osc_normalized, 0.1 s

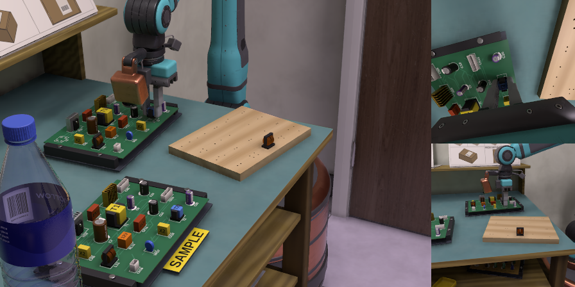R 540 131 895, 1 -1 -100, -20 98 -1, 18. Camera 1655 1109 1582, -72 -52 -46, -58 82 -2

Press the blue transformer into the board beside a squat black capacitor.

[0.000, -0.001, -0.020, 0.000, 0.000, 0.000, 1.00]
